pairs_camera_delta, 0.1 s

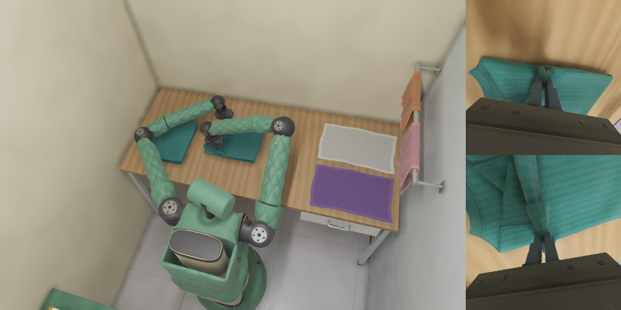R -83 -39 2195, 33 56 76, 90 5 -43, 8. L -24 -211 2297, 34 56 75, 90 4 -44, 8. Base. Camera 2698, -10 -53 -84

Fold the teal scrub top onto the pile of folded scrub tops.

R: position x=-4 y=+1 z=+5 rotation rx=+0.6 ry=-1.8 rz=+1.1 grip=-1 | L: position x=-4 y=+2 z=+5 rotation rx=+1.0 ry=-2.0 rz=+1.2 grip=-1 | base forward=+0 left=+0 turn_left=+0.0
